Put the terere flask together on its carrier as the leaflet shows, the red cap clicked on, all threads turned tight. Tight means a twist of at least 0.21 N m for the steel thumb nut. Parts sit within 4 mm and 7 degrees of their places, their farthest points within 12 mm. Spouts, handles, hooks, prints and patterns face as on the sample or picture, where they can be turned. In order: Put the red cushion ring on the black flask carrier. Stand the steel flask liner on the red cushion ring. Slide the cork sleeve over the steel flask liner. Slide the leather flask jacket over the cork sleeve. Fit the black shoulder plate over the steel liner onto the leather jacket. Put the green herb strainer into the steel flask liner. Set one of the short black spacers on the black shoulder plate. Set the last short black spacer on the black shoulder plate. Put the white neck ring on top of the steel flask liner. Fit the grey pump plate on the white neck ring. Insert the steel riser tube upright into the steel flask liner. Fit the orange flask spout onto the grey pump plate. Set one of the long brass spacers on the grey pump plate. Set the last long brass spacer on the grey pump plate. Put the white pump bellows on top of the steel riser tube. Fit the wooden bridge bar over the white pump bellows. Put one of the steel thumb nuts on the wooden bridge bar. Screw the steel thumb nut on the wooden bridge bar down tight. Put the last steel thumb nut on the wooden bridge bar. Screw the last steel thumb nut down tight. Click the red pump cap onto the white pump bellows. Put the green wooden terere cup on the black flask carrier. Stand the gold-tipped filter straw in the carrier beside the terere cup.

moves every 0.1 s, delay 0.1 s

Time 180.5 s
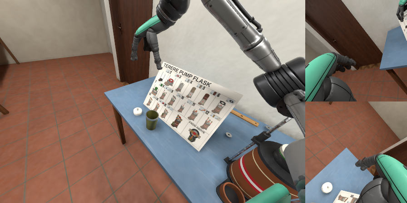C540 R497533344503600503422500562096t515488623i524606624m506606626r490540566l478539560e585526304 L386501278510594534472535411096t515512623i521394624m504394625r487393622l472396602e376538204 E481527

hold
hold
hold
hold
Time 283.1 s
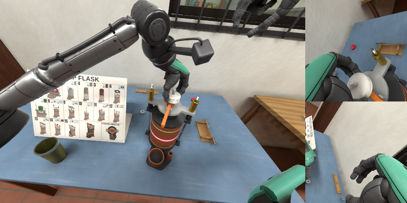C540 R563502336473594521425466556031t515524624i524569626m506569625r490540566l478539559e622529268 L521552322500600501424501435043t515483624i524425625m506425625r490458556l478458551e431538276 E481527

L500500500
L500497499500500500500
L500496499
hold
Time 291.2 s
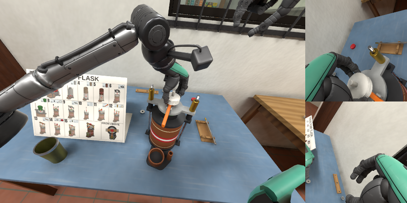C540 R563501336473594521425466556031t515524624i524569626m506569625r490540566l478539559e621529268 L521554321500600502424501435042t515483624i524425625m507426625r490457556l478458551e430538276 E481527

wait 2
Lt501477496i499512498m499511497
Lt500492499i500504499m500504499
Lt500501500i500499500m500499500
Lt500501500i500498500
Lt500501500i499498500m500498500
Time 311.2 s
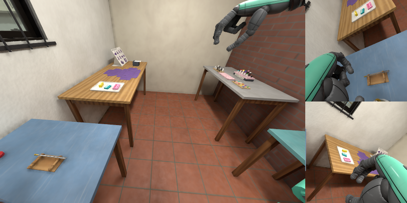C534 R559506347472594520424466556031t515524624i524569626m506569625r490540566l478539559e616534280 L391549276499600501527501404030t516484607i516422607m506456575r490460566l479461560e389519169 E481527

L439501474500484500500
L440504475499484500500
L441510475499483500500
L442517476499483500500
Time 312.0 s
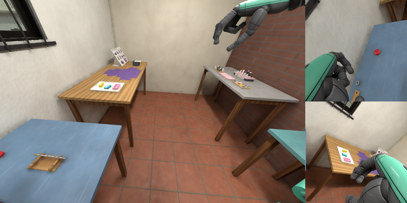C534 R559506347472594520424466556031t515524624i524569626m506569625r490540566l478539559e617534280 L342559254500600500569500427030t516484607i516421607m506456575r490460566l479461560e397515161 E481527

L457547483499483501500
L460550484499484501500
L462552485500484500500
L462552485500484500500
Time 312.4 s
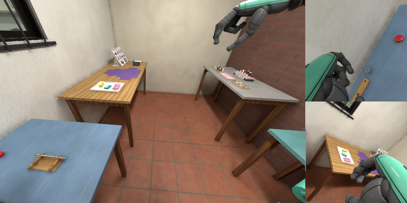C534 R559506347472594520424466556031t515524624i524569626m506569625r490540566l478539559e617534280 L323578246500600499584499446030t516484607i516421607m506456575r490460566l479461560e393516165 E481527

L462552485500484501500
L462552485499484501500
L462553485499484500500
L462553485500484500500
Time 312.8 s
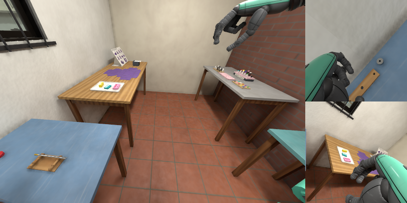C534 R559506347472594520424466556031t515524624i524569626m506569625r490540566l478539559e617534280 L307599239500600499594499467030t516484607i516421607m506456575r490460566l479461560e386522173 E481527

L463553486500485500500
L465552487500486501500
L474548490500489501500
L486539495499493501500
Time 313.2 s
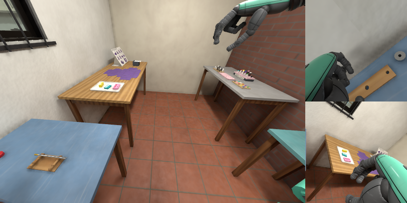C534 R559506347472594520424466556031t515524624i524569626m506569625r490540566l478539559e617534280 L291621232501600499599499488030t516484607i516421607m506456575r490460566l479461560e379536185 E481527

L495526500
hold
L501503501500500500500
hold
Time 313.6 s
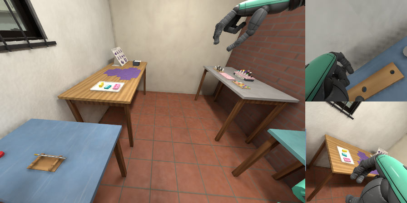C534 R559506347473594520424466556031t515524624i524569626m506569625r490540566l478539559e617534280 L287632230500600498600499494030t516484607i516421607m506456575r490460566l479461560e377544192 E481527

hold
hold
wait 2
L500500501
L500500502
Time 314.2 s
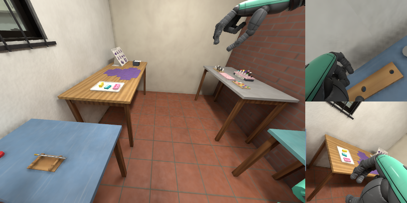C534 R559506347473594520424466556031t515524624i524569626m506569625r490540566l478539559e617534280 L287632230501600498600499494030t516484607i516421607m506456575r490460566l479461560e377544192 E481527

hold
hold
hold
L499509498
L499518497
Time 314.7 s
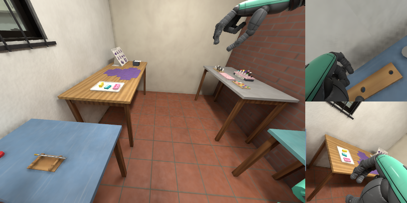C534 R559506347473594520424466556031t515524624i524569626m506569625r490540566l478539559e617534280 L287632231501600498600499494030t516484607i516421607m506456575r490460566l479461560e377544192 E481527

L499522497
L499521498
L499518499
L500516500
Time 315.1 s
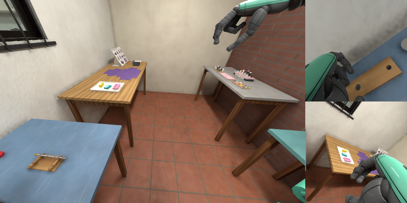C534 R559506347473594520424466556031t515524624i524569626m506569625r490540566l478539559e617534280 L287640229501600498600499494030t516484607i516421607m506456575r490460566l479461560e377549196 E481527

L500509500
L500503500
hold
hold
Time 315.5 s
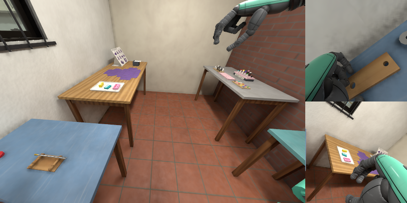C534 R559506347472594520424466556031t515524624i524569626m506569625r490540566l478539559e616534280 L287644229501600498600499494030t516484607i516422607m506456575r490460566l479461560e377553198 E481527

Lt501495499i500505500
hold
Lt501495500
Lt500497500i500504501
Lt500499501i500504501
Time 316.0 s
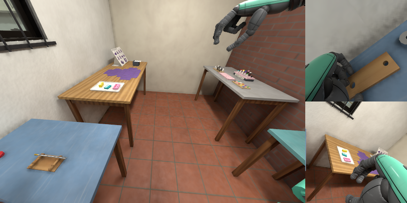C534 R559506347473594520424466556031t515524624i524569626m506569625r490540566l478539559e617534280 L287644229500600498600499494023t516480606i516426607m506456575r490460566l479461560e377553198 E481527

Lt500501500i500501500
Lt500498499i500503499m500500498r500500498l500500498
Lt500495498i501505498m500500497r500500497l501500497
Lt501494498m500500497r500500497
Lt501493499i501507499m500500497r500500497l501499497
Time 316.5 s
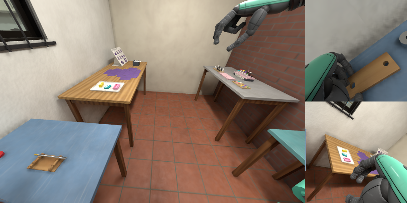C534 R559506347473594520424466556031t515524624i524569626m506569625r490540566l478539559e617534280 L287644229500600498600499494022t516479606i517428607m506456573r490460564l479461558e377553198 E481527

L500497500m500500497r500500497
L500491500m500500497r500500497l500500498
L500485500t500493498i501507498m500500497r500500497l500500498
L500481500m500500497l500500498
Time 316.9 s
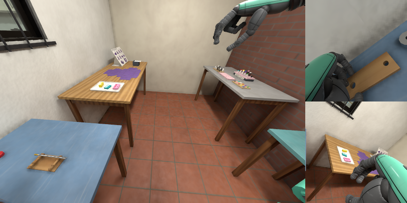C534 R559506347473594520424466556031t515524624i524569626m506569625r490540566l478539559e617534280 L287643229501600498600499494021t517479607i517428607m506456569r490460561l479460555e377552197 E481527

L500480500m500500497r500499497l500499498
L500482500
L500488499m500500497l500499499
L500494500
